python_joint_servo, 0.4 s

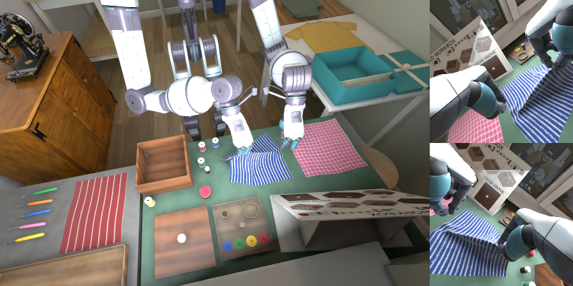R joints 38 11 -51 114 -6 -92 48, 559 98 96, 0 0 -100, 100 6 0, 0, tips 22 49 152, 25 66 153, 9 55 78. L joints 15 25 -3 123 21 -78 10, 563 272 92, 0 0 -100, -99 11 0, 0, tips 20 -47 152, 27 -63 155, 9 -54 87. Torso joints 507. Base. Camera 939 -33 745, -56 5 -83, 18 98 -7
right.servo_j([0.658, 0.194, -0.887, 1.997, -0.109, -1.613, 0.840])
right.gripper.move(0.000)
right.move_thumb(0.022, 0.049, 0.152)
right.move_index(0.025, 0.066, 0.153)
right.move_middle(0.009, 0.055, 0.078)
left.servo_j([0.255, 0.441, -0.053, 2.155, 0.359, -1.364, 0.182])
left.gripper.move(0.000)
left.move_thumb(0.020, -0.047, 0.152)
left.move_index(0.027, -0.063, 0.155)
left.move_middle(0.009, -0.054, 0.087)
torso.move(0.507)
base.move(0.000, 0.000, 0.000)

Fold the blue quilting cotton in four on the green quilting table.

right.servo_j([0.644, 0.230, -0.892, 1.994, -0.076, -1.548, 0.805])
right.move_thumb(0.025, 0.071, 0.143)
right.move_index(0.028, 0.048, 0.145)
left.servo_j([0.215, 0.438, -0.089, 2.136, 0.358, -1.293, 0.141])
left.gripper.move(0.012)
left.move_thumb(0.021, -0.034, 0.152)
left.move_index(0.024, -0.082, 0.156)
left.move_middle(0.009, -0.054, 0.093)
